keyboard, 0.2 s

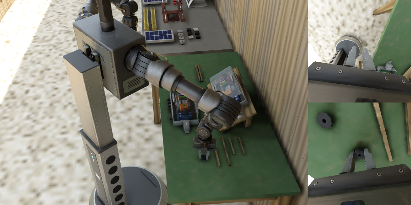R 187 1314 1104, 0 100 0, 98 0 -18, 25. L -194 1098 1834, 0 100 0, 100 0 4, 19. Base. Camera 1329, -3 65 76, 100 5 0

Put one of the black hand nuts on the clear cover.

R> a1 r29 w3 x25
